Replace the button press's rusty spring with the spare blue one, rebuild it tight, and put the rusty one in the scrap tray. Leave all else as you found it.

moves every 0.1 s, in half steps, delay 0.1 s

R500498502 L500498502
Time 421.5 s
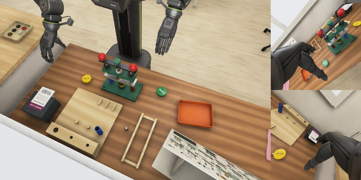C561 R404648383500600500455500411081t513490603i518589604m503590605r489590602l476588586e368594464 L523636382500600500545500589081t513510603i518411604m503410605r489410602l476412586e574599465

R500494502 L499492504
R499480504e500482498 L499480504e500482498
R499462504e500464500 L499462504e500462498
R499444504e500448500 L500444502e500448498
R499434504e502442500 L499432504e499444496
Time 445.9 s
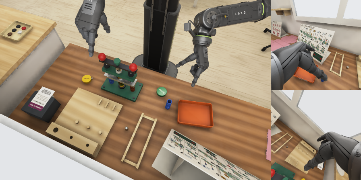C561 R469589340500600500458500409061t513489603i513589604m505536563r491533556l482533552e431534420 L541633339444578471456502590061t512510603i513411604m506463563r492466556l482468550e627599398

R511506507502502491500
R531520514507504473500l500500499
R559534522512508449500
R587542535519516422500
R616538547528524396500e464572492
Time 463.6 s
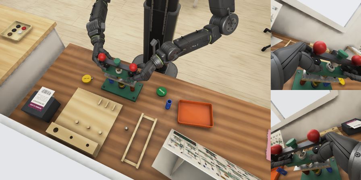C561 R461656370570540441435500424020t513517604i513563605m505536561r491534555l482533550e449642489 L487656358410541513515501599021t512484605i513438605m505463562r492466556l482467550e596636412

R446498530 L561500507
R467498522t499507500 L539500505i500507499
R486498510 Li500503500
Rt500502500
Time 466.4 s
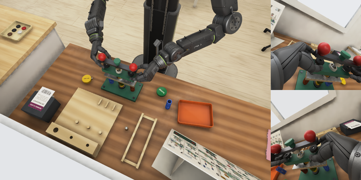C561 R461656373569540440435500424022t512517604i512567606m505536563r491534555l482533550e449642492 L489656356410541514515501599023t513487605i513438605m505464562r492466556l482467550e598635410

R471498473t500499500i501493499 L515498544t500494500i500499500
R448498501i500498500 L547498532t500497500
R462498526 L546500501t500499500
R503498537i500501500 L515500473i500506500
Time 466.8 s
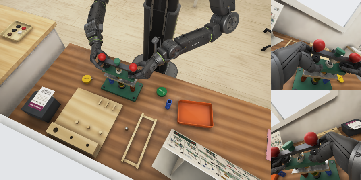C561 R459656369570540441435500424023t513513605i513561605m505536562r491534555l482533550e447642488 L490656360410541513515501599022t513483605i513433606m505464562r492466556l482467550e598636414

R537498527t499506499 L479500463i500507499
R551500504 L459498473i500502500
R532500480t500501500 L465498500
R502498464 L484498532i500499500
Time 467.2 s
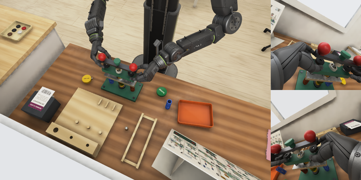C561 R461656373569540440435500424022t512517604i512567605m505536563r491534555l482533550e449642492 L489656356410541514515501599022t513486605i513439605m505464562r492466556l482467550e598635410

R471498473i500494500 L519498542
R448498501 L557498531
R464498525i500499500 L566500512
R503498537i500501500 L547500505i500505500
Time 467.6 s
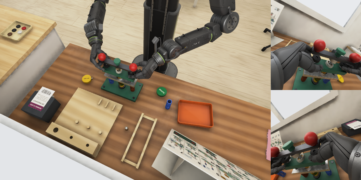C561 R459656369570540441435500424023t513513605i512561605m505536562r491534555l482533550e447642488 L491656360410541513515501599023t513484605i512433606m505464562r492466556l482467550e599636415

R537498527t499506499i500501500 L521498502i500504500
R549500504 Li500501500
R532500480t500501500
R502498464i501494500
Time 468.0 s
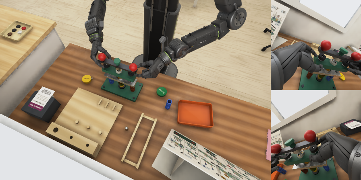C561 R461656373569540440435500424022t513517604i512567605m505536563r491534555l482533550e449642492 L496656361410541513515501599020t513483605i513438605m505464562r492466556l482467550e604633415

R470498476t500499500i501493500
R441498505i500497500
R439500526i500501500
R454498526i500501500
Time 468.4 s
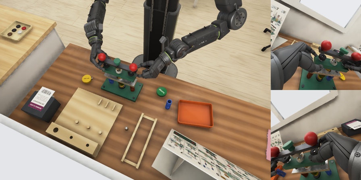C561 R459656370570540441435500424023t514513605i513561605m505536562r491534555l482533550e447641488 L497656361410541513515501599020t513483605i513438605m505464562r492466556l482467550e604633415

Rt499506500i500501500
R493498506t500502500
hold
hold
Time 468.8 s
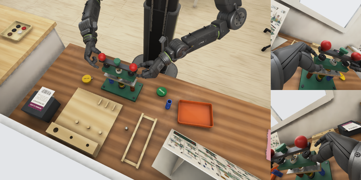C561 R453656373570540441435500424020t513517604i513562605m505536563r491534555l482533550e441639491 L496656361410541513515501599020t513483605i513438605m505464562r492466556l482467550e604633415

hold
hold
hold
hold
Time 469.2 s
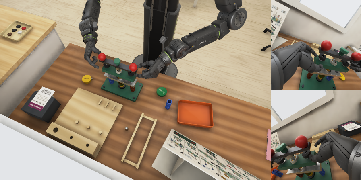C561 R453656373570540441435500424020t513517604i513562605m505536563r491534555l482533550e441639491 L496656361410541513515501599020t513483605i513438605m505464562r492466556l482467550e604633415

L501500502
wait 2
R499500502505494509500t500494500i500506500 L501500496497506490500t500506500i500495500
R497502503509488516500t500489500i500511500 L501500489494512481500t500511500i500489500
R495502504516482525500i500509500 L501502483492518473500
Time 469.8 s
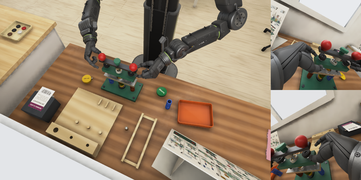C561 R453656373570543442436500423024t513514604i513565605m505536563r491534555l482533550e441639491 L496656360411543514517501599024t513486605i513435605m505464562r492466556l482467550e604632414

R497502503517478528500 L503502480491522469500e516446406
R497502505519476530500 L503502480492524465500
R498502507519476530500 L504502480490524465500
R500504506519476530500 L503504480490524465500
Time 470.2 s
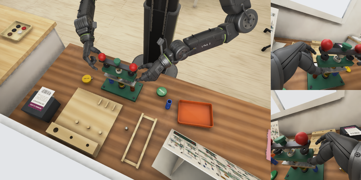C561 R452657374568559456446498416036t513506604i513572605m505536563r491534555l482533550e434636489 L497657357422559522529502596036t513494605i513427605m505464562r492466556l482467550e606625400

R503506503519476528500 L499506484490522467500
R514512498515482523500 L488512493492518473500
R522516491508488514500 L478518502495512483500
R528518490504494507500 L472520510497506490500
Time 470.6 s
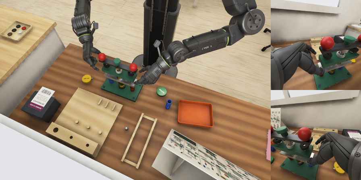C561 R453659374562572470457500410036t513506604i513572605m505536563r491534555l482533550e428633484 L496660355437573527540501592036t513494605i513427605m505464562r492466556l482467550e605618389

R528518490 L473518514
R521510494 L482510510
L490504507
hold
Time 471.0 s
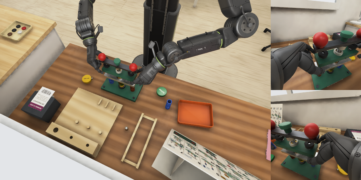C561 R457662372561574472459500409036t513506604i513572605m505536563r491534555l482533550e431635481 L492663356439575527542501591036t513494605i513427605m505464562r492466556l482467550e600621388

R501500502t500504500i500497500 Lt500497500i500503500
R501500502t500510500i500492500 Lt500491500i500508500
Rt500513500i500488500 Lt500488500i500512500
Rt500511500i500488500 Lt500489500i500512500
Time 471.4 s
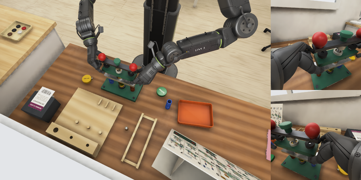C561 R457662372561574472459500409027t513512604i513567605m505536563r491534555l482533550e431635481 L492663357439575527541501591028t513489605i513432605m505464562r492466556l482467550e600621388

Rt500499500i500498500 Lt500497500i500507500
Rt501513498i502485497m500500498r500500499 Lt501488498i502514497m500500499r500500499l500500499
Rt503528492i504472491m500500497r500500497l500500498 Lt502474492i504527491m500500497r500500497l501500498
Rt504537486i505464485 Lt503463486i505536485
Rm500500497l501500498 Lm500500497l501500498
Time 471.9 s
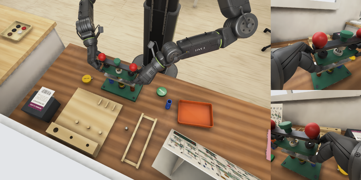C561 R457662372561574472459500409023t513514605i513563605m505536561r491534554l482533549e431635481 L492663356439575527541500591023t513486605i513437605m505464561r492466555l482467549e600621388

R501492502t504538485i505463484m500500497r500500498l501501498 L501490502t503462485i505537484m500500497r500500498l501500498
R501484502r500500498 L501484502r500500498
R501478502m500500497r500500498l500500498 L501478502m500500497r500500498l500500498
R501476502 L502476501
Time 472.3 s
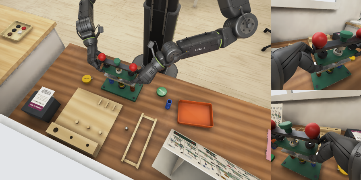C561 R457662372561574473459500409022t512516605i512563605m505536557r492534552l482534546e431636481 L492662357439575527541500591022t512485605i512437605m505464557r492466552l483467547e600621388

R499478504m500500497r500500498l500500498 L503478503t506462485m500500498r500500498l500500498
hold
R497486505 Lm500499498r500500498l500499498
Rm500501499r500501498l500501499 L502492501
